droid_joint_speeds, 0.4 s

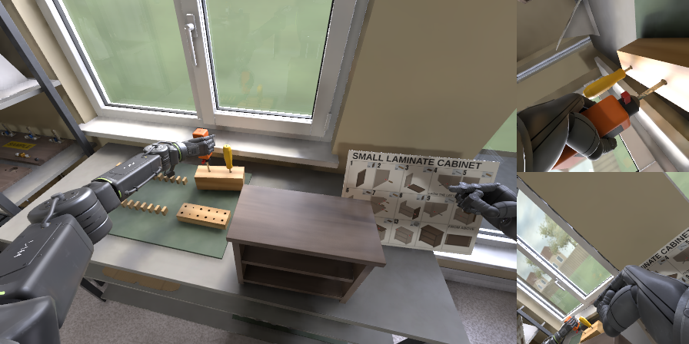R joints 61 94 -78 118 34 24 137, 472 -270 1119, 17 99 0, 99 -17 0, 0, tips 18 37 68, 15 37 103, 5 36 63, -8 33 56, -19 32 50. L joints 61 41 -68 43 -17 28 3, 756 351 936, 95 15 -27, -16 99 1, 20, tips 14 -21 103, 19 -58 104, 3 -50 102, -10 -52 101, -23 -74 92. Torso joints 730. Base. Head 12 42. Camera 136 18 1406, 73 15 -67, 21 -98 0

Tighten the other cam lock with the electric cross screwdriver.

[0.00, 0.00, 0.00, 0.00, 0.00, 0.00, 0.00, 1.00, 0.000, 0.000, 0.000, 0.000, 0.000, 0.000, 0.000, 0.000, 0.000, 0.000, 0.000, 0.000, 0.000, 0.000, 0.000, 0.27, 0.20, -0.25, 0.33, -0.12, -0.15, 0.39, 0.94, 0.000, 0.000, 0.000, -0.001, 0.006, -0.004, -0.001, -0.002, 0.008, -0.001, 0.004, 0.000, -0.001, 0.002, -0.001, 0.000, 0.000, 0.000, 0.000, 0.00, 0.00]
